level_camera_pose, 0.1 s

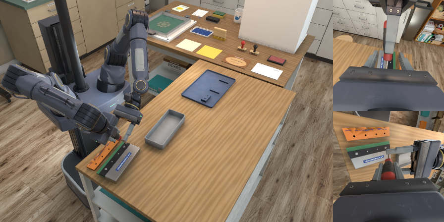R -201 813 772, 23 86 45, 39 -50 77, 29. L -192 834 792, -39 51 -77, -90 -1 44, 60. Camera 996, 0 66 75, 100 -1 0
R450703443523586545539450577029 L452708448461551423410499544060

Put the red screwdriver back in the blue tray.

R450703443523586545539450577000 L452709447461551423410498544060
